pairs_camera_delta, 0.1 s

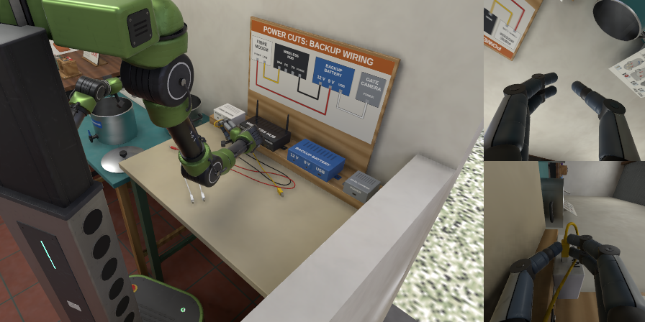R -85 -155 1532, -59 -51 63, -7 -74 -66, 6, tips 0 -11 145, 12 12 146, -12 12 147. L -413 -324 1374, 67 -38 64, -66 8 74, 21, tips 0 20 146, 12 -19 147, -12 -19 147. Base. Camera 865, 2 -80 -61

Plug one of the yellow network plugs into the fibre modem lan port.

R: position x=-3 y=+0 z=+0 rotation rx=-0.1 ry=+0.1 rz=+0.0 grip=-6 thumb thumb_x=+0 thumb_y=+11 thumb_z=-5 index index_x=+0 index_y=-8 index_z=-3 middle middle_x=+0 middle_y=-11 middle_z=-4 | L: position x=+0 y=+0 z=+0 rotation rx=+0.1 ry=+0.0 rz=+0.0 grip=+1 thumb thumb_x=+0 thumb_y=+0 thumb_z=+0 index index_x=+0 index_y=+0 index_z=+0 middle middle_x=+0 middle_y=+0 middle_z=+0 | base forward=+0 left=+0 turn_left=+0.0
